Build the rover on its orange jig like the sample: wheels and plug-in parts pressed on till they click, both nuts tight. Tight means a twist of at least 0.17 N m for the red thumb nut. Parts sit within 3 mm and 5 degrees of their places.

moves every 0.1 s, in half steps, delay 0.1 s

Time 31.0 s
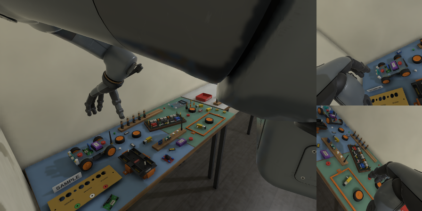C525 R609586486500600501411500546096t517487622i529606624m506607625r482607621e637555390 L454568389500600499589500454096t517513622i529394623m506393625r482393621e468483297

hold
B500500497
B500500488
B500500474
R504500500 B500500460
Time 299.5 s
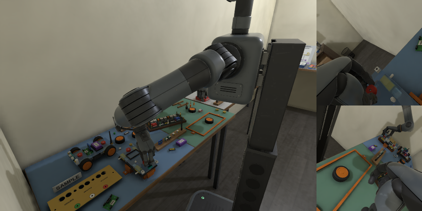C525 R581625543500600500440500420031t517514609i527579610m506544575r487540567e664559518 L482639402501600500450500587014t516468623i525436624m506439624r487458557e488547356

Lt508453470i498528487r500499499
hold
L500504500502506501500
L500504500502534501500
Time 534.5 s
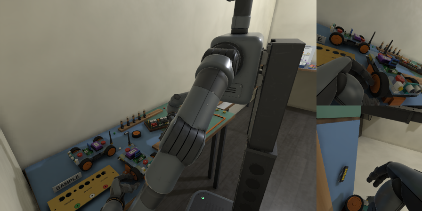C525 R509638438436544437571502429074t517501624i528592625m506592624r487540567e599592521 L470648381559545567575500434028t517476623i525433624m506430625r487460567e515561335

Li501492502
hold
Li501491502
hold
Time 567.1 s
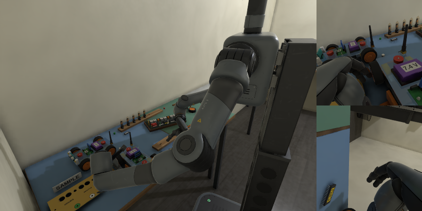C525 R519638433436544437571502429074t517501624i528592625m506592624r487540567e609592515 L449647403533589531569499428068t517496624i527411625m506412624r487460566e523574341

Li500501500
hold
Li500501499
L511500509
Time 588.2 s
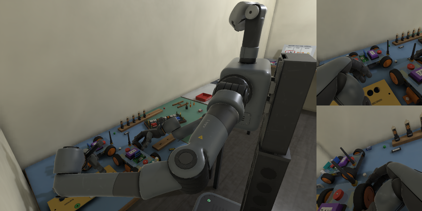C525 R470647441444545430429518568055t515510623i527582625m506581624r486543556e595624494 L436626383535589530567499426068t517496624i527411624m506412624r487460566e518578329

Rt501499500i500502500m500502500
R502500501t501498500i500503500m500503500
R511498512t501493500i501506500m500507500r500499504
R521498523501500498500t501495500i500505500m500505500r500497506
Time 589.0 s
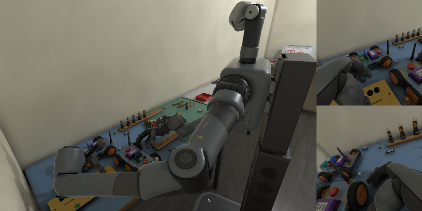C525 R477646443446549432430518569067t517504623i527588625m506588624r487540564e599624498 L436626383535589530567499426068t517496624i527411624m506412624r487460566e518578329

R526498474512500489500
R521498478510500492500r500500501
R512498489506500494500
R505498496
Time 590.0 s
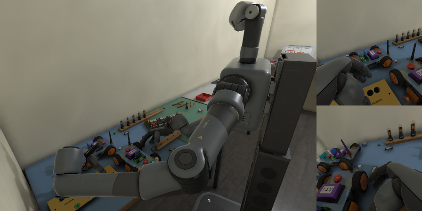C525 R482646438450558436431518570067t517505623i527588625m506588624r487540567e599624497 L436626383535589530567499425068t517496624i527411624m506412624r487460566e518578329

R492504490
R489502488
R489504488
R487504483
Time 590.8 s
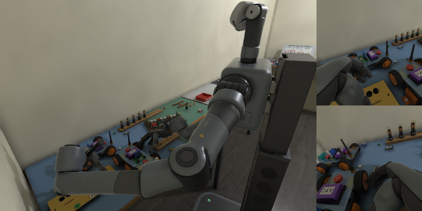C525 R480647437447558438434517573067t517505623i527588624m506589624r487540567e597625493 L437625384535589530566499425068t517496624i527411624m506412624r487460566e518578330

R486504477i500502501 L494506494
hold
hold
hold
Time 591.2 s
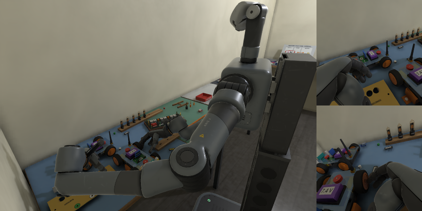C525 R480647436447559439435517574067t517505623i527588624m506589624r487540567e597625492 L437625384535589530567499425068t517496624i527411624m506412624r487460566e518578329

hold
R484504476
Ri500502501 L494506499
R484502473e480494509
L492504497
hold
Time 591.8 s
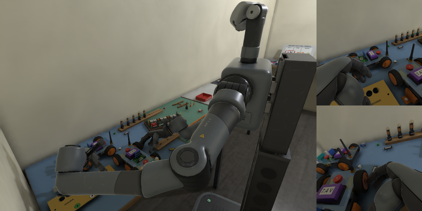C525 R480647436447559439435517574067t517505623i527588625m506589624r487540567e597625493 L437625384535589530567499425068t517496624i527411624m506412624r487460566e518578329

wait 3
Ri500502500
hold
hold
R489502484
R495500492
R500498500
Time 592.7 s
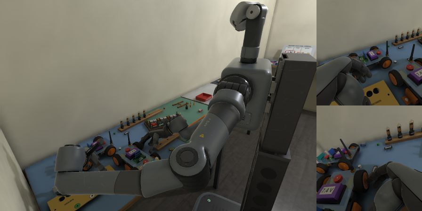C525 R481647436447559439435518574068t517505623i527589625m506589624r487540567e597625493 L437625384535589530567499425068t517496624i527411624m506412624r487460566e518578329

R507496507
R508496510i500499500
R509496512 L501500503
R507498511 L501500506500502500500
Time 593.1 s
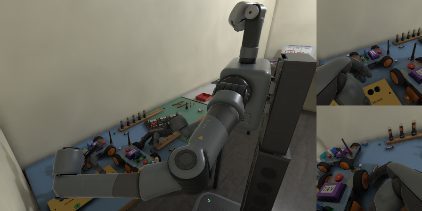C525 R482647437449558436432518571068t517505623i528590625m506589624r487540567e599625496 L436626383535589530567499426068t517496624i527411624m506412624r487460566e518578329

Ri500499500 L500500504
hold
hold
R501500498 L501500498
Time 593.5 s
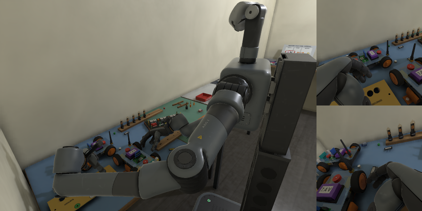C525 R483646438450558436431518570067t517505623i527589625m506589624r487540567e600625497 L436626384535589530566499425068t517496624i527411624m506412624r487460566e517578330

hold
R507496493 L501500498
R522492480 L502500497500498500500
R537490467500498500500e519504493
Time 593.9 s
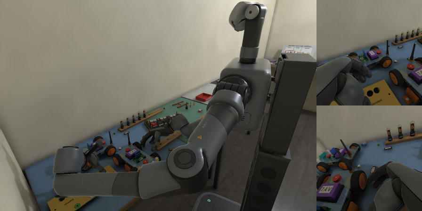C525 R483646438450558436431518570067t517505623i527589625m506589624r487540567e600625497 L436626384535589530566499425068t517496624i527411624m506412624r487460566e517578330

R551488456e526506488
R558492452e533508481
R560498445e535510475
R558506444e533508473
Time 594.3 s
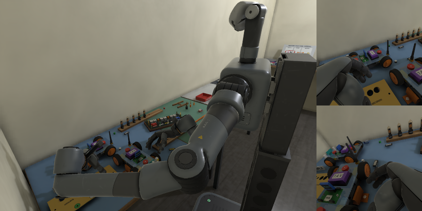C525 R493644429450558436431518570067t517505623i527588625m506589624r487540567e606626494 L436626383535589530567499425068t517496624i527411624m506412624r487460566e518578329

R554512447e532506475
R547510454e525504478
R537508464e519504484
R523506479e511502490
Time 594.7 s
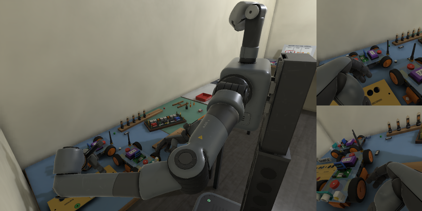C525 R505646418450558436431518570067t517505623i527588625m506589624r487540567e612627489 L436626383535589530567499425068t517496624i527411624m506412624r487460566e518578329

R508504491
hold
hold
hold
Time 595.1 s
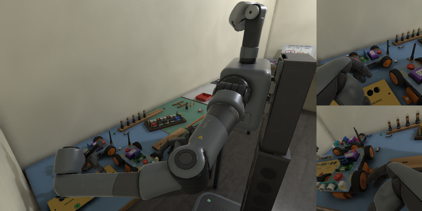C525 R508647415451558436431518570067t517505623i527588625m506589624r487540567e614628487 L436626383535589530567499425068t517496624i527411624m506412624r487460566e518578329

hold
R498500496
R493502489
R492502486
R494502487
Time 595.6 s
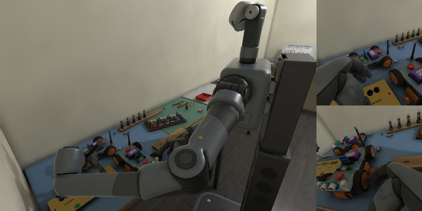C525 R507647413451558436431518570067t517505623i527588625m506589624r487540567e613628486 L436626383535589530567499426068t517496624i527411624m506412624r487460566e518578329

R496502491
R499500490
R497500486
R495502485
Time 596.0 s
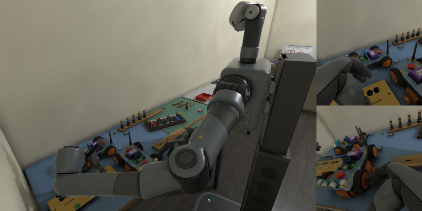C525 R507647411450558436431518570067t517505623i527587625m506589624r487540567e612628484 L437626384535589530567499425068t517496624i527411624m506412624r487460566e518578329

R494502487i500502500
R491504485
L497502498
hold
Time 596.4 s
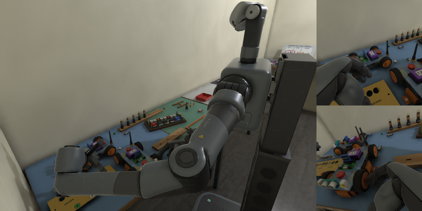C525 R507647411449558437432518571067t517505623i527588625m506589624r487540567e612628483 L437625384535589530567499425068t517496624i527411624m506412624r487460566e518578329

R491502488498496499500
Ri500502500 L496504495
R490504486
R486504484
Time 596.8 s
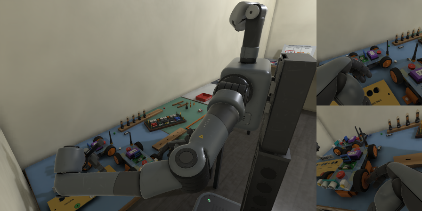C525 R507647411449558437433518572067t517505623i527588624m506589624r487540567e612628482 L437625384535589530567499425068t517496624i527411624m506412624r487460566e518578329

R484506481 L496502500
R482506477
R480506476
Ri500503501
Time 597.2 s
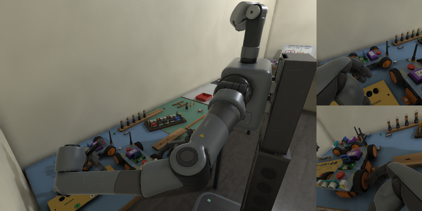C525 R506647411448558438434518573066t517505623i527587624m506589624r487540567e611628481 L437625384535589530567499425068t517496624i527411624m506412624r487460566e518578329

R483506475
R482506477
Ri500504501 L494508494
hold
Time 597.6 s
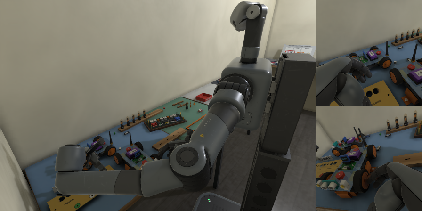C525 R506647411447558439434518573066t517505623i527587624m506589624r487540567e611628480 L437625384535589530567499425068t517496624i527411624m506412624r487460566e518578329

hold
R480508476 L492506495
Ri500505501
hold
L492508495
hold
R478508475i501506499
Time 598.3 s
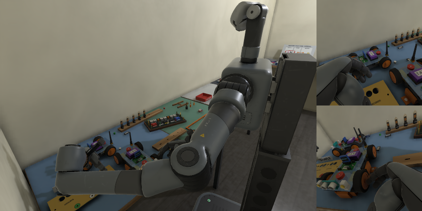C525 R506647411447558439435517574066t517505623i527587626m506589624r487540567e611628480 L437625384535589530567499425068t517496624i527411624m506412624r487460566e518578329

R476508474
hold
R478506475
hold
R477506476
Ri501506501
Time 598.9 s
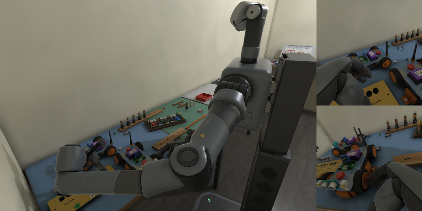C525 R506647410447559439435518574067t517505623i527588624m506589624r487540567e611628480 L437625384535589530567499425068t517496624i527411624m506412624r487460566e518578329

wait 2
R484506481e484498514
R490504489
R497502498
R504500505i501506499
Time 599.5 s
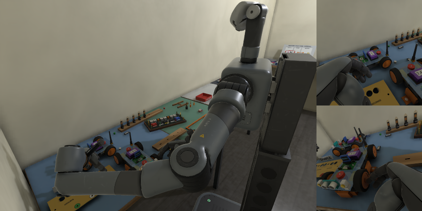C525 R507647410447558438434518573067t517505623i527589625m506589624r487540567e611628482 L437625384535589530567499426068t517496624i527411624m506412624r487460566e518578329

R506498509
R508498510i500500499 L501498503
R506498509i500495500 L501498506
hold
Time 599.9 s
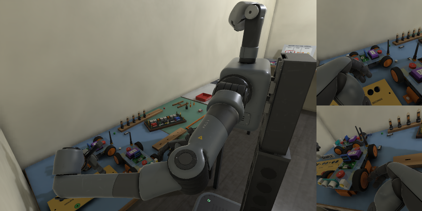C525 R508647411450558436431519570070t517505623i528594624m506589624r487540567e613628485 L436626383535589530567499426068t517496624i527411624m506412624r487460566e518578329

Ri500497500
hold
Ri500499500 L501500498
R501500498
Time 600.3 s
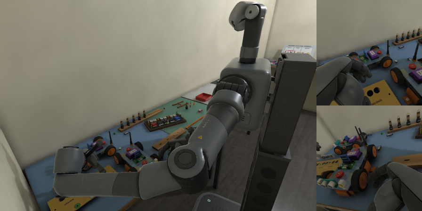C525 R508647412450558436431519570067t517505623i527589625m506589624r487540567e614628485 L436626384535589530567499426068t517496624i527411624m506412624r487460566e518578329

R505498503 L501498498
R514492511
R513486525503498499500
R506480536508492495500e496496537 L500500500
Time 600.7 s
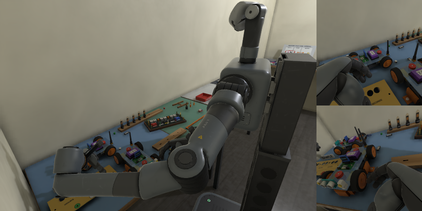C525 R509646413450558436431519570067t517505623i527588625m506589624r487540567e615628486 L436626383535589530567499425068t517496624i527411624m506412624r487460566e518578329

R496476556514484492500e481492557
R491474575519478488500e476488570
R491474586523476486500e470480578
R492476589526474485500e467472583
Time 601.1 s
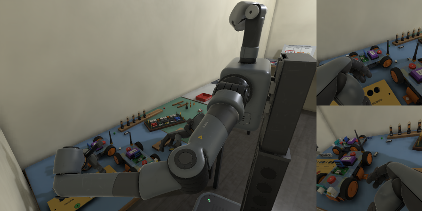C525 R510641425460567437425516564067t517505623i527588625m506589624r487540567e613626497 L436626383535589530567499425068t517496624i527411624m506412624r487460566e518578329

R492476589526474488500e468466581
R492478589528474489500e471462581
R492480589527474491500e473456577
R489480590529474492500e478450573
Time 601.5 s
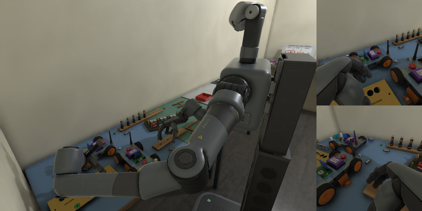C525 R508637444478581445415512552067t517505623i527588625m506589624r487540567e606619515 L436626383535589530567499426068t517496624i527411624m506412624r487460566e518578329

R492480589529476492500e483446569
R492480589528476494500
R492480589528474496500
R492480589528474496500
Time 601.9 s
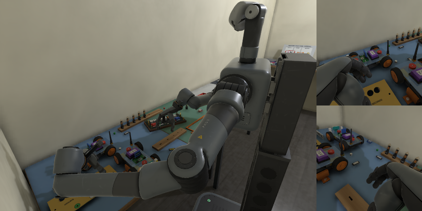C525 R507633464492592461408508537067t517505623i527588625m506589624r487540567e603608530 L436626383535589530567499426068t517496624i527411624m506412624r487460566e518578329

R493482587528474496500
R493482587529476499500
R493482587529476502500
R494484586528476501500
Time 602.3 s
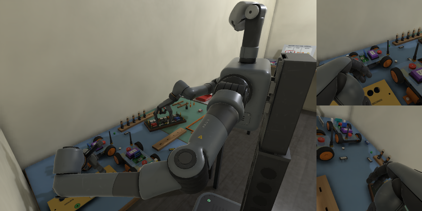C525 R506629484499598480402504520067t517505623i527588625m506589624r487540567e603596541 L436626383535589530567499426068t517496624i527411624m506412624r487460566e518578329

R495488572523478500500e511448531
R496488556518484502500
R497494536512490503500
R499498516
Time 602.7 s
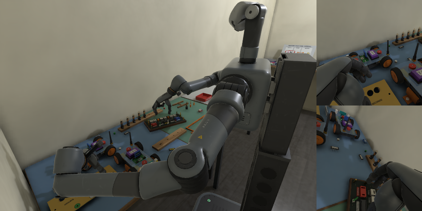C525 R505626500500600498400500505067t517505623i527588625m506589624r487540567e606585547 L436626383535589530567499426068t517496624i527411624m506412624r487460566e518578329

R501500503
hold
hold
hold
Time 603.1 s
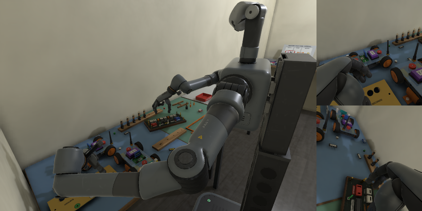C525 R504625503499600500400499503067t517505623i527588625m506589624r487540567e607584548 L436626383535589530567499425068t517496624i527411624m506412624r487460566e518578329

hold
hold
hold
hold
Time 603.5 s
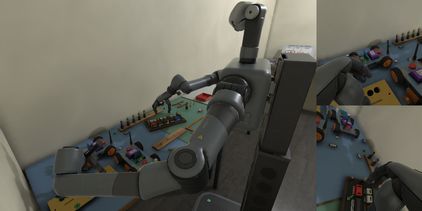C525 R504625502499600500400499503067t517505623i527588625m506589624r487540567e607584548 L436626383535589530567499426068t517496624i527411624m506412624r487460566e518578329

hold
hold
hold
hold
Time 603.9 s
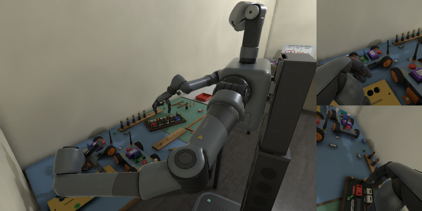C525 R504625502499600500400499503067t517505623i527588625m506589624r487540567e607584548 L436626383535589530567499426068t517496624i527411624m506412624r487460566e518578329

done
